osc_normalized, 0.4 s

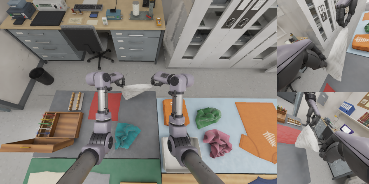R 565 -122 1131, 11 20 -97, 62 75 22, 0, tips 15 44 122, 21 55 125, 5 52 124, -12 43 56, -28 40 51. L 579 95 1107, -8 -24 -97, -76 64 -10, 0, tips 15 -38 126, 21 -51 126, 5 -47 124, -12 -43 55, -28 -40 51. Base. Camera 220 -2 1772, 41 -1 -91, -3 -100 0

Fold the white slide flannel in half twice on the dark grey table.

[0.084, -0.014, -0.082, -0.010, 0.164, -0.166, 1.00, 0.000, 0.000, 0.000, 0.000, 0.000, 0.000, 0.000, 0.000, 0.000, 0.000, 0.000, 0.000, 0.000, 0.000, 0.000, 0.064, 0.031, 0.034, 0.020, -0.056, 0.083, 1.00, 0.000, 0.000, 0.000, 0.000, 0.000, 0.000, 0.000, 0.000, 0.000, 0.000, 0.000, 0.000, 0.000, 0.000, 0.000, 0.000, 0.000, 0.000]
